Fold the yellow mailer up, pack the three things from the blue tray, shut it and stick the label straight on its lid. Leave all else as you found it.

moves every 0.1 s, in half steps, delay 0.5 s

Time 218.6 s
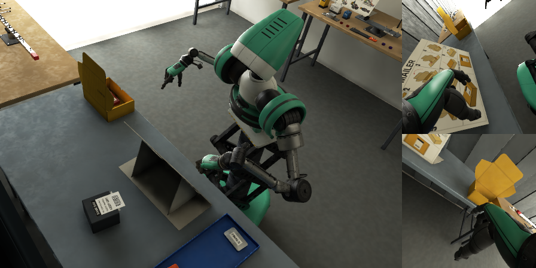C544 R495793643484598487422479441072t515488623i515605623m506543574r490541566l479539559e600774658 L548778478499600500581501442075t515498625i524408625m506408625r490460566l479461560e637774464

L540502402499474497500e519484495
L506506396498468499500
L468508399498464499500
L441508409500464500500
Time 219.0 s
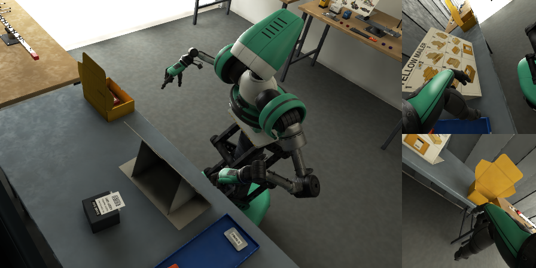C544 R495793643484598487422479441072t515488623i515605623m506543574r490541566l479539559e600774658 L566778460499600500588501453075t515498625i524408625m506408625r490460566l479461560e651775474

L428510414500462500500e455478452
L423510416498462499500e449480456
L420508417497462501500
L420508417497462501500
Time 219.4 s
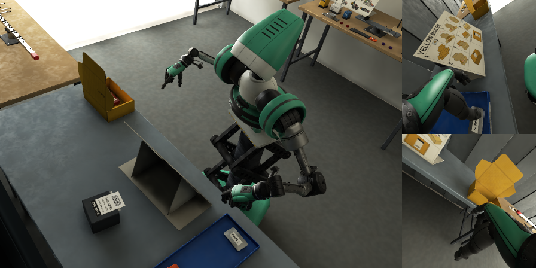C544 R495793643484598487422479441072t515488623i515605623m506543574r490541566l479539559e600775658 L573779443499600500595501468075t515498625i524408625m506408625r490460566l479461560e653773472

L422510418497462501500
L423510416497462501500
L423510416498462504500
L423510416498462504500
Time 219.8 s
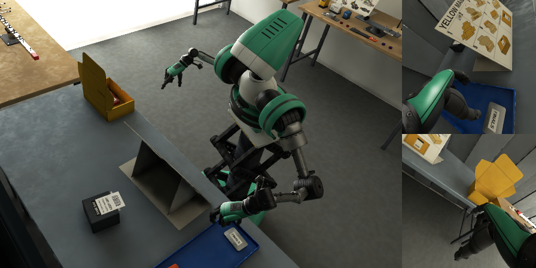C544 R495793643484598487422479441072t515488623i515605623m506543574r490541566l479539559e600774658 L559781425500600501600500493075t515498625i524408625m506408625r490460566l479461560e644768463

L420510417497462503500
L420510417497462501500
L420510417497462501500
L426510424497464501500
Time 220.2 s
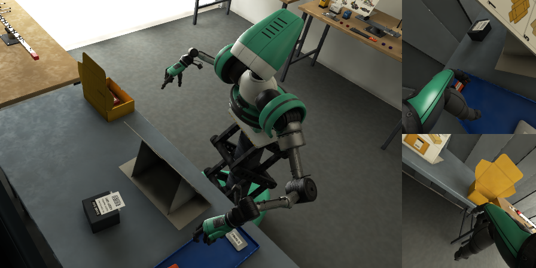C544 R495793643484598487422479441072t515488623i515605623m506543574r490541566l479539559e600774658 L543783409501600501598499518075t515498625i524408625m506408625r490460566l479461560e632762454

L451506452497476501500
L479500482
L497498497
hold
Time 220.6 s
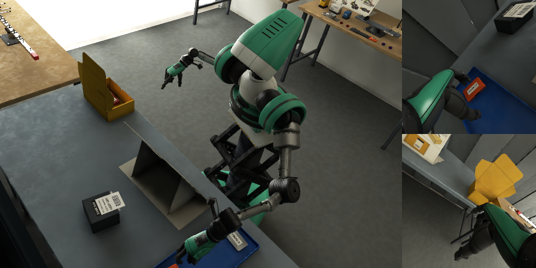C544 R495793643484598487422479441072t515488623i515605623m506543574r490541566l479539559e600774658 L525785390501600502589499545075t515498625i524408625m506408625r490460566l479461560e606757451

hold
hold
hold
hold
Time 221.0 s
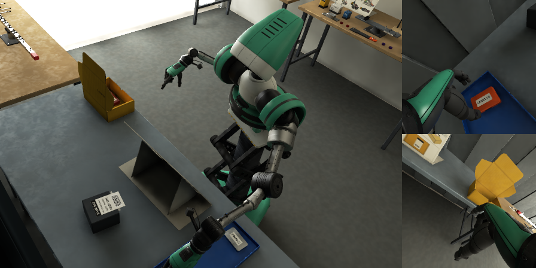C544 R495794643484598487422480441072t515488623i515605623m506543574r490541566l479539559e600774658 L516786382501600501582499557075t515498625i524408625m506408625r490460566l479461560e597753451

hold
hold
hold
hold
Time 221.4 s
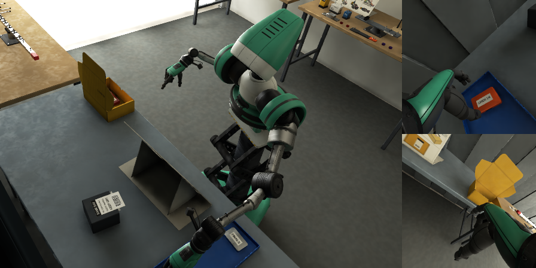C544 R495793643484598487422479441072t515488623i515605623m506543574r490541566l479539559e600774658 L516786382500600501582500557075t515498625i524408625m506408625r490460566l479461560e597753452

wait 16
L501522503
L500546504497500501500
L499560506
L500558504
L501558503
L499558502
L500546500
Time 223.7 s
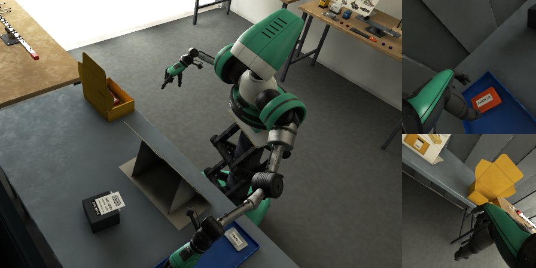C544 R495793643484598487422479441072t515488623i515605623m506543574r490541566l479539559e600774658 L516788382500600500582500557075t515498625i524408625m506408625r490460566l479461560e597753452

L500534500
L500518500
hold
hold
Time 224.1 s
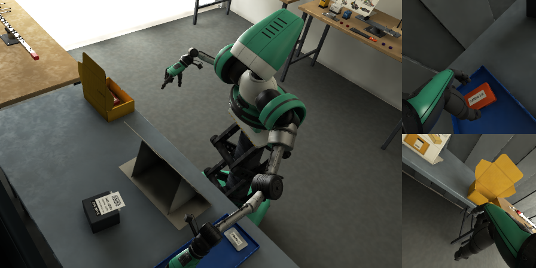C544 R495793643484598487422479441072t515488623i515605623m506543574r490541566l479539559e600774658 L516800383500600499582501557075t515498625i524408625m506408625r490460566l479461560e598758454

hold
hold
hold
hold
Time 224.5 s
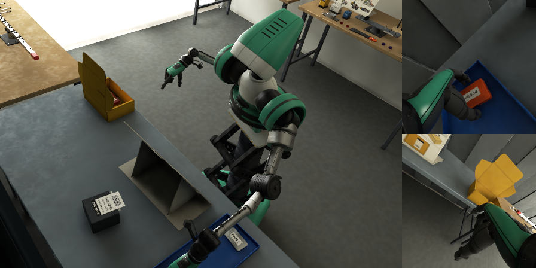C544 R495793643484598487422479441072t515488623i515605623m506543574r490541566l479539559e600774658 L516808383500600500582501557075t515498625i524408625m506408625r490460566l479461560e597760455

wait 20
Li500503500m501502500
Lt500494500i500508500m501507500
Lt500489500i500513500m500512500
Li500513500m500512500
Lt499490500i500512500m500512500
Lt500502500i500500501m500505500
Lt501487499i499504500m500504499r500500499l500500499
Lt502469495i499512498m499510497r500500497l500500498
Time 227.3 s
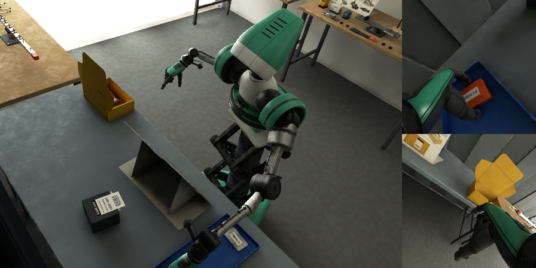C544 R495793643484598487422479441072t515488623i515605623m506543574r490541566l479539559e600774658 L516808383500600499582501557067t516495625i524414625m507413625r490460566l479461560e597760455

Lt504455488i498520495m499518494l501500497
Lt503458488r500500497
Lt504456487i498524494m499523493r500500497l501499497
Lr500500497
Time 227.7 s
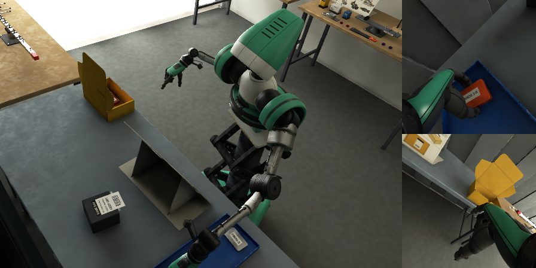C544 R495793643484598487422479441072t515488623i515605623m506543574r490541566l479539559e600774658 L516807383500600499582501557055t515491625i524422626m507422626r490460566l479461559e597760455

Lr500500497l500500498
Lr500500497l500500498
hold
Lt503456486r500499498l500499498
hold
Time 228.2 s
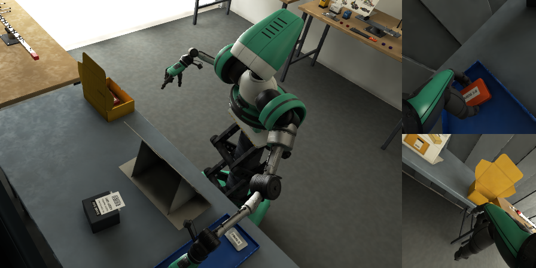C544 R495793643484598487422479441072t515488623i515605623m506543574r490541566l479539559e600774658 L516808383500600499582501557052t516488625i523421625m506421625r490460562l479461556e597760455

hold
Lr499499499l500499499
hold
hold
L500496500r500499499l500499499
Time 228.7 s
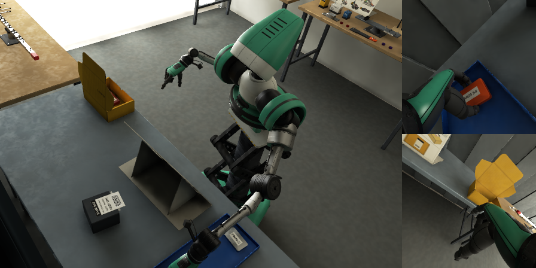C544 R495793643484598487422479441072t515488623i515605623m506543574r490541566l479539559e600774658 L516808383500600500582501557051t516488625i523422625m506422625r490459558l479460552e597760455

L500492500500502500500
L502484501
L503470503500502500500
L503436503500508500500
L508406508500518500500
L527406529500528500500
L549428552501534498500
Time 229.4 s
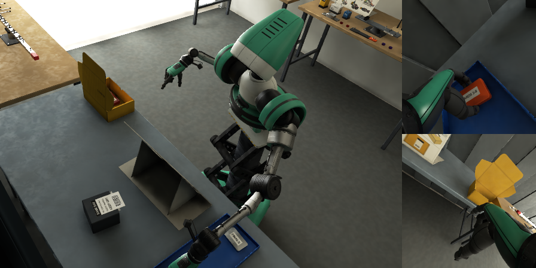C544 R495793643484598487422479441072t515488623i515605623m506543574r490541566l479539559e600774658 L516807383500600499583501556051t516488625i523422625m506422625r490458556l478458551e597760455

L568458569501534498500
L575476578501534498500
L577488584503534499500
L577488584503534499500
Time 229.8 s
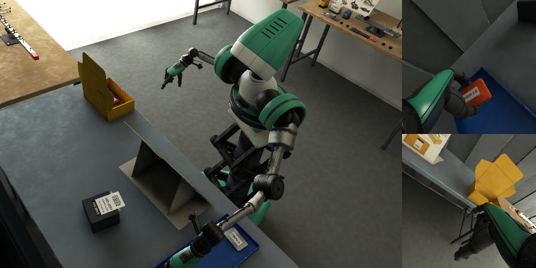C544 R495793643484598487422480441072t515488623i515605623m506543574r490541566l479539559e600774658 L517793385499600499587501549051t516488625i523422625m506422625r490458556l478458551e599757453

L577490584503534499500t502456487r500499500
L579490584503534497500
L580490583503534497500e568520534
L578490582503534497500
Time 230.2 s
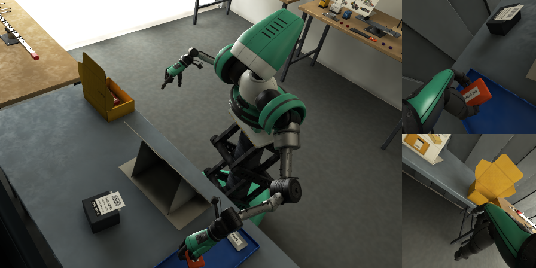C544 R495793643484598487422479441072t515488623i515605623m506543574r490541566l479539559e600774658 L534784401499600498597501525051t516488625i523422625m506422625r490458556l478458551e623761452

L578490582503534499500
L580490581503534499500
L580492581503534497500
L575492583502534496500
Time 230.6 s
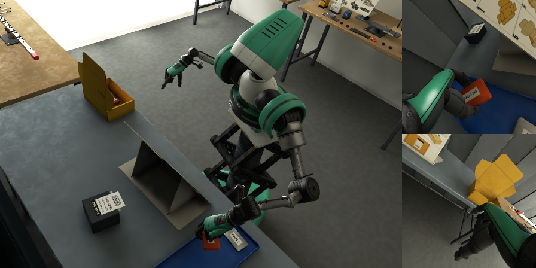C544 R495793643484598487422479441072t515488623i515605623m506543574r490541566l479539559e600774658 L548783415499600498600501505051t515488625i523422625m506422625r490457556l478458551e637762455

L559492591502534496500
L534492598503532497500
L489496596503528497500
L450500590503524499500
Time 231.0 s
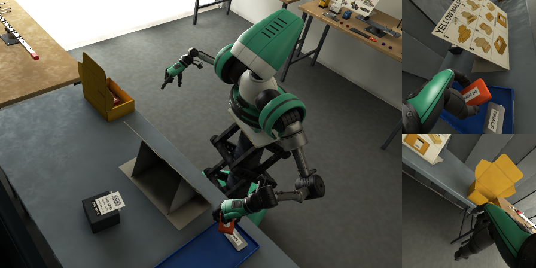C544 R495793643484598487422479441072t515488623i515605623m506543574r490541566l479539559e600774658 L567780433499600499598501479051t515488625i523422625m506422625r490457556l478458551e650770468

L427502584503520499500
L421502581503516499500
L419500580503514499500
L419500580502514501500
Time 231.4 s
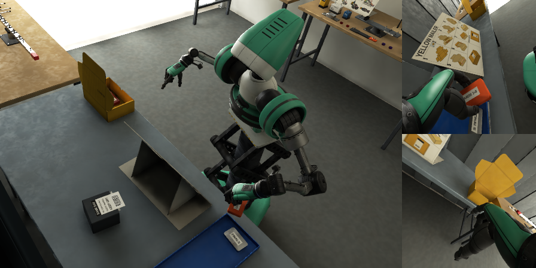C544 R495793643484598487422479441072t515488623i515605623m506543574r490541566l479539559e600774658 L574778450499600499592500461051t515488625i523422625m506422625r490457556l478458551e654773474

L420502579501516503500
L419502576501516503500e424488460
L418502578502514501500e405506474
L416500577502514501500
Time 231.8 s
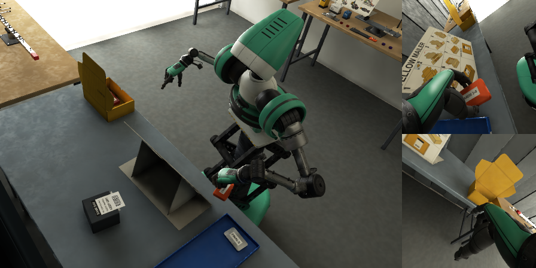C544 R495793643484598487422480441072t515488623i515605623m506543574r490541566l479539559e600774658 L558779469501600499585499447051t515488625i523422625m506421625r490457556l478458551e647770466

L416500579503514503500
L416500579503516503500
L417500580501516503500
L425500572501514503500
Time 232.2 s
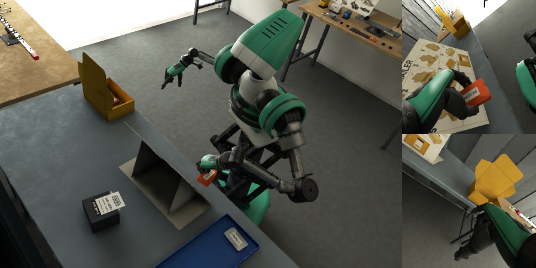C544 R495793643484598487422480441072t515488623i515605623m506543574r490541566l479539559e600774658 L543779482501600499579499439051t514488625i523422625m506421625r490457556l478458551e637766458

L451500546501508503500
hold
hold
L500498500
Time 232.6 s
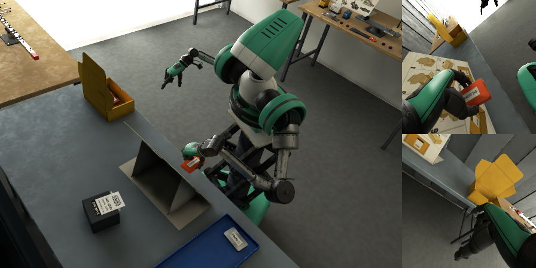C544 R495793643484598487422480441072t515488623i515605623m506543574r490541566l479539559e600774658 L524779501501600499570499429051t514488625i523422625m506421625r490457556l478458551e609771459

hold
hold
hold
B500498500
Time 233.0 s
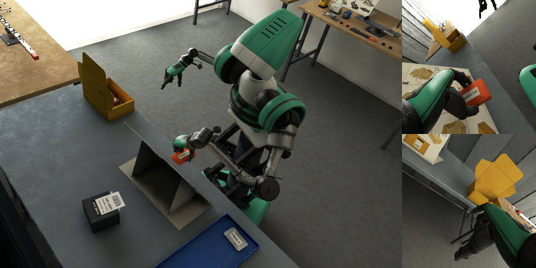C544 R495793643484598487422480441072t515488623i515605623m506543574r490541566l479539559e600774658 L518779507500600499568499426051t514488625i523422625m506421625r490457556l478458551e601772462

B502491500
B503480500
B505469500
Lt504456486i498524494m500523492 B507460500
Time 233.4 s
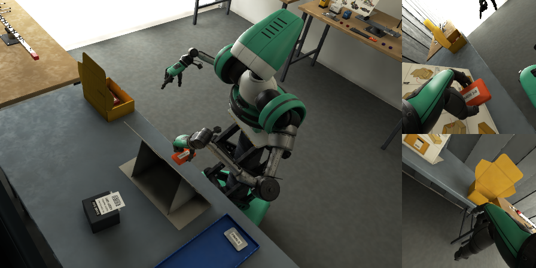C544 R495793643484598487422479441072t515488623i515605623m506543574r490541566l479539559e600774658 L518779507500600500568500426051t514488625i523422625m506421625r490457556l478458551e601772462

B509452500
L499500502 B509445500
B510440500
B511437500
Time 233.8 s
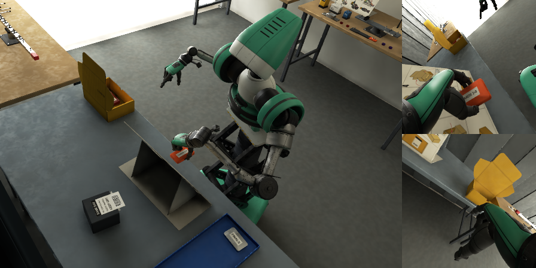C544 R491793648484598488422480441072t515488623i515605623m506543574r490541566l479539559e596774664 L514779512499600500568500426051t514488625i523422625m506421625r490457556l478458551e597772468

B511435500
B511436500
B511438500
B510443500
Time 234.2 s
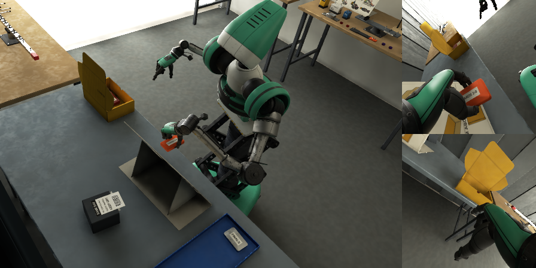C544 R480793664484598487422480441072t515488623i515605623m506543574r490541566l479539559e586774677 L503779527500600500568500426051t515488624i523422625m506422625r490457556l478458551e587772480

Lt505456487 B508449501
B507457500
L503498497500500500500 B506465500
B504475500
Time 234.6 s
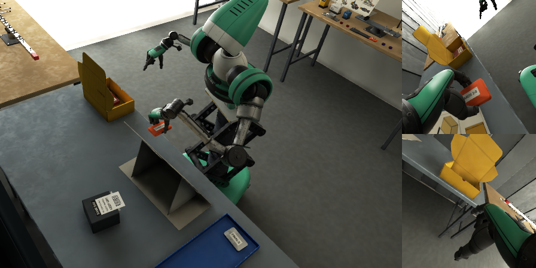C544 R463794685484598487422479441072t515488623i515605623m506543574r490541566l479539559e570774698 L487779549500600499568500426051t515488624i523422625m506422625r490457556l478458551e572772502

B502486500
hold
hold
hold
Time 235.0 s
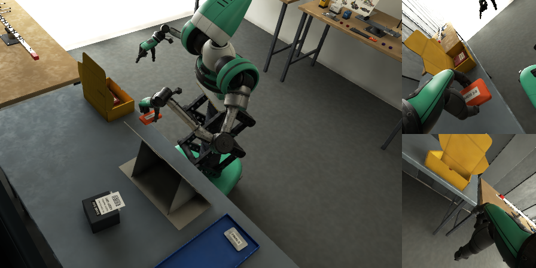C544 R451794702484598487422479441072t515488623i515605623m506543574r490541566l479539559e557774715 L474779566500600499568500426051t516488624i523422625m506422625r490457556l478458551e559772519

hold
hold
hold
hold
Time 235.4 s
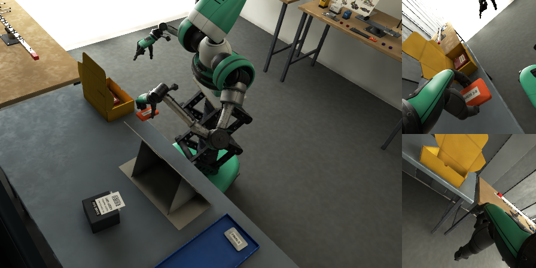C544 R448794706484598487422479441072t515488623i515605623m506543574r490541566l479539559e553774721 L471779570500600499568499426051t516488625i523422625m506422625r490457556l478458551e554772524

hold
hold
hold
hold
